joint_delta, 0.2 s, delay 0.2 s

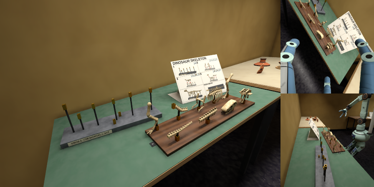R joints 59 -7 127 62 79 -43, 324 -141 331, 64 50 -58, 69 -72 13, 142, tips 0 -82 147, 71 41 147, -71 41 147. Torso joints 284. Base. Camera 102 704 408, 89 -25 -39, -31 -95 -9

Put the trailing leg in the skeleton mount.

R496498501501496502500 B546540519
